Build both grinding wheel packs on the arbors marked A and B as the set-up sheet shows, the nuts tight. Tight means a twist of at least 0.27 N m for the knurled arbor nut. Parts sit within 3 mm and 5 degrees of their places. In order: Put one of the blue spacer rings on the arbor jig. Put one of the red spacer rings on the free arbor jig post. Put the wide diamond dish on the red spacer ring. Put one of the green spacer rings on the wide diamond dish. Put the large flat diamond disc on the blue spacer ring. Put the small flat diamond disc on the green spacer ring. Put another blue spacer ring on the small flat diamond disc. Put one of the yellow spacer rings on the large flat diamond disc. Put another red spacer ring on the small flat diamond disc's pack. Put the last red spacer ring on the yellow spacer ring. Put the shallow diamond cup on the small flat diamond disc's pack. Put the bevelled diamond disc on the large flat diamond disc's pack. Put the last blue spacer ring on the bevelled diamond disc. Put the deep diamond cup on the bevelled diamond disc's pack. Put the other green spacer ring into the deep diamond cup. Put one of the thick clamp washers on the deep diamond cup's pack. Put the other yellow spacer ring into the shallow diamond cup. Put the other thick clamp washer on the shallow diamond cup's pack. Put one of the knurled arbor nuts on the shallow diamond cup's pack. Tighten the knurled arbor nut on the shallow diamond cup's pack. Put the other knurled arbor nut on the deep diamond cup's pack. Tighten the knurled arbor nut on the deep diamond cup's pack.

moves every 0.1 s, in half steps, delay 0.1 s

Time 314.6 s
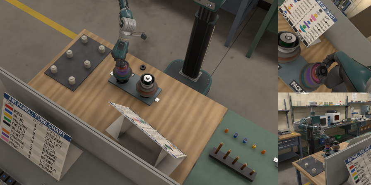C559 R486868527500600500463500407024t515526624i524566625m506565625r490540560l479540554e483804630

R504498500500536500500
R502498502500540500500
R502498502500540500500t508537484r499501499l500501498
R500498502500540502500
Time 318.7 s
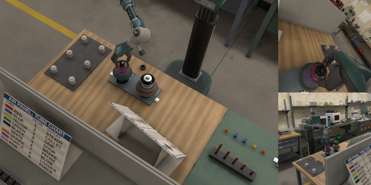C559 R486869528500600501403500477044t515517624i524575625m507577625r490540562l478540555e487807612

R508496490498496500500t500502500r500500502
R508496490498478500500m500499500r500500502l500500502
R504498496500456500500r500500502l500500502
R502500502500440500500r500500502
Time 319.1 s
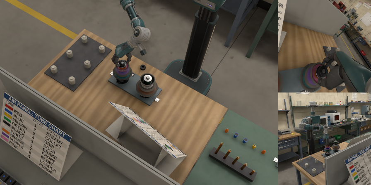C559 R486868526500600500405500468041t515519624i524575625m506575625r490540564l478540557e487807613

R502500502500440500500
R504498502500458500500l501500501
hold
R504498498
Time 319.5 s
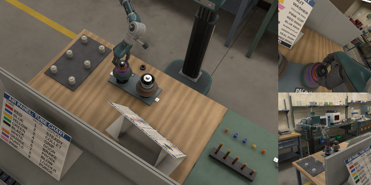C559 R486868527500600500422500438041t515519624i524575625m506575625r490540566l479540559e485807622

Rl500499501
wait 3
R502498502
hold
R502498502
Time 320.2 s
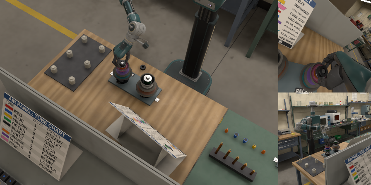C559 R486868526500600500422500438041t515519624i524575625m506575625r490540566l479539560e484807622

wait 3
Rt500505500i499495500m500495500
hold
Rt500505500i500494500m500495500
Rt500504500i500495500m500495500
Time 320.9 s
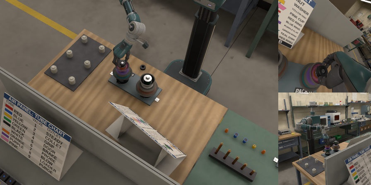C559 R486868527500600500422500438032t515523624i523571626m506570625r490540566l479539560e484807622

Rt500501500i500495500m500495500
Rt500499500i500499500m500495500
Rt500507499i500496499m500497499
Rt502523494i499489497m500492496r500501498l501501498
Rt503530490i498485496m500488495r500500497
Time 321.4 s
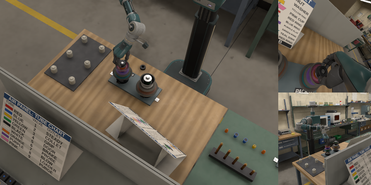C559 R486868527500600500422500438028t515524625i524568626m506566626r490540566l479539560e484807622

Rm500488495l501500497
Rt503528490i497484495m499486494r500500497l500500497
Rt503529490r500500497
R502498500500506500500t503529489r500500497l500500498e500494496
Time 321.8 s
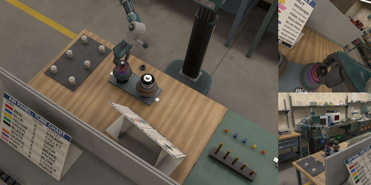C559 R486868527500600500422500438025t515526624i524567626m506566625r490540562l479539556e484807622

R502498502500520500500t504532488i498482494m500485494r500500497l501501498e502498486
R502498502500534500500t505534486i498481494m500484493l501501498
R504498502500540502500t506537484i497479493m499482492r500501497l500501498
R504498502500540502500t508538483m499481491l500500498
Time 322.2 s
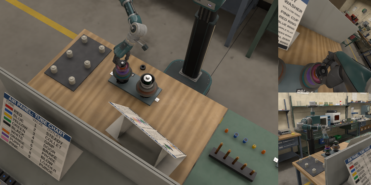C559 R486868527501600500413500450025t512527624i525566625m507566625r490540559l479540554e485806620

R504498502500540500500m499480491l500500498e509500466
R502498504500542500500t513538483r499501499l500501498
R502498504500542500500
R504498502500536500500
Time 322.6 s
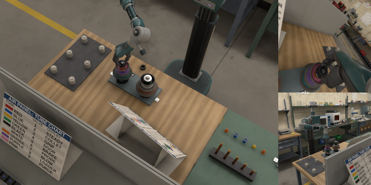C559 R486868527500600500403500476023t508528623i525566625m507566625r490541557l479541551e487807613

R504496502500528500500t517537483r500501499
R504496502500520500500
R504496502502516500500t521537484i495480493r500501499
R504496502502514500500
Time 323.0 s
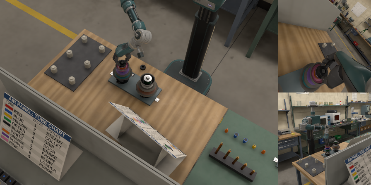C559 R486868527500600499400500492022t505529623i526565625m507566625r490542556l478542551e488808609

R504496502500516500500t523537483i495479492m498480491
R506496498498516500500
R504498492500514500500i497477491m499489495
R504498492500514500500m500492496
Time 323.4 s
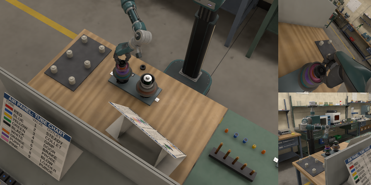C559 R486868528500600500400500502019t510529624i524567626m505559623r490543556l478542551e489809607

R504496492498514500500
R504496492498514498500t519537482i495476490
R504496492498514498500
R504498492498520500500e509498478
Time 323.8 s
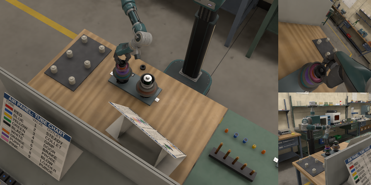C559 R486869528500600501401500511017t510530623i524567626m505558622r490543556l478542551e490810605

R504496488498528500500t520536482m501496499
R502496486498530500500
Rt509533485i499480493m500494497
hold
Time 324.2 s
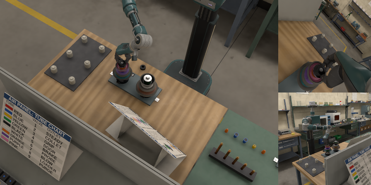C559 R487869529500600501404500527015t510531623i522567625m506556622r490543556l478542551e492810601

hold
R502496486498500500500t513532485i498476492m500490495
R502500498500500500500
hold
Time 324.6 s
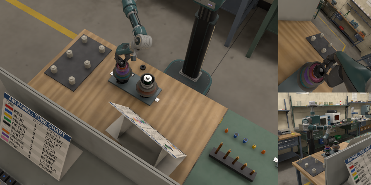C559 R486869529500600501404499529006t504538620i524565625m505554621r490543556l478542551e492810600

Rt514529487i496476492m500491497
Rt511520490
Rm500486494
Rt511519490i496480492m500484492
Rt510515493i496484493m499487493r500500501l500500501
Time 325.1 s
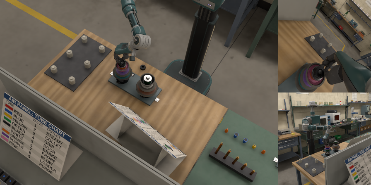C559 R485869530499600502405499530000t508550617i525559625m506557624r490543556l478542551e492810601

Rt508496502i497497498m500501499r500500503l501498502
Rt504472506i498512500m500516501r500498508l501498505
Rt502464506i499516500m501517501r500499506l501498507
Rt503458507i500520500m501517501r500499503l500499506
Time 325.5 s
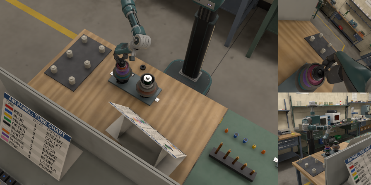C559 R485869530499600502405499530000t509552616i524560625m505562624r490542559l479540553e492810601

Rt505456507i499511501r500500502
Rt507453506m501504500r500500502
Rt508447505r500500502l500500501
Rt511447505i500499500m500499500r500500502
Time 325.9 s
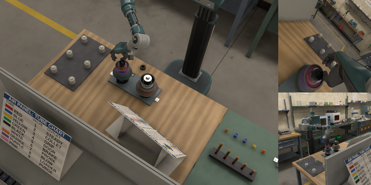C559 R483868531499600501405499530023t508541616i524578626m506579625r490541564l479539559e491810602

Rt511480501
Rt500512502r500499501
Rt496521502
Rt496519501
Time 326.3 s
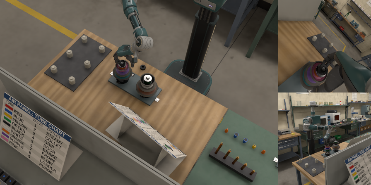C559 R487869527500600501404500528066t519497624i524578626m506578625r490541566l478539560e492810600

hold
hold
hold
R506486504498498500500
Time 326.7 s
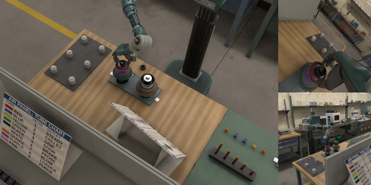C559 R486869528500600501404500528047t516515625i524578626m506578625r490540566l478539560e492810601

R510466512498496500500
R529462533498488500500
R554482558500478500500e476472549
R576504576500470500500e474476561
